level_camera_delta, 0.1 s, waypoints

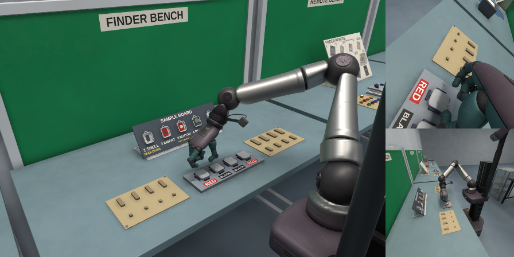R 28 571 844, -1 100 -1, -81 -1 -58, 28, tips 16 17 106, 16 76 108, 6 44 75, -10 40 67, -22 39 60. Base. Camera 625, -1 46 89, 100 1 0

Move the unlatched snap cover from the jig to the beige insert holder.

R493515496500500500500t500500500i500500500m500500500r500500500l500500500 B500500501
